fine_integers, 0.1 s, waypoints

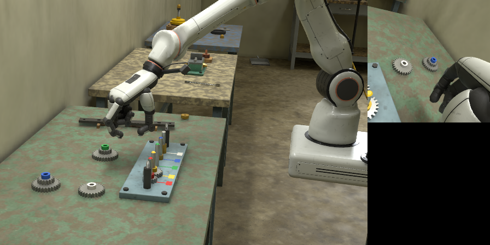R 637 312 94, -2 9 -100, 71 70 4, 26, tips 24 33 154, 23 100 156, 9 62 106, -14 57 94, -30 56 84. Base. Camera 198 1679 628, 19 -93 -32, -97 -22 5
63720,31214,9351,-11918,-28437,-1099,2615,2367,3333,15435,2339,9980,15642,908,6177,10559,-1430,5712,9375,-3007,5572,8437,0,0,0

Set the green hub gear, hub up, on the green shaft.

63721,31211,9354,-11949,-28411,-1257,2646,2364,3310,15529,2330,9972,15607,909,6179,10572,-1441,5710,9393,-3020,5584,8393,4571,-3839,-16
